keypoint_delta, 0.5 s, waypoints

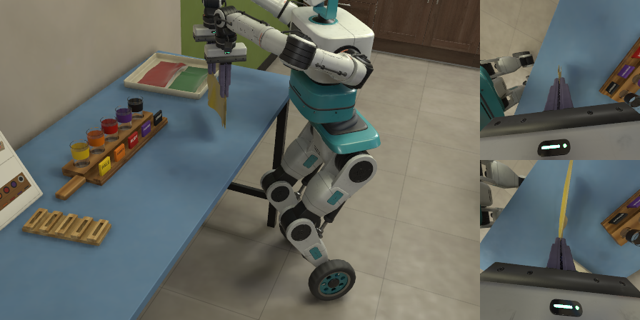R -68 786 1781, 0 100 0, -96 0 -26, 2. L -18 785 1597, 0 100 0, -97 0 -25, 2. Base. Camera 961, 2 55 83, 100 -4 0

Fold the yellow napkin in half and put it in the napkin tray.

R500500500495500500504500502 L500501500504500501496500499 B500500469
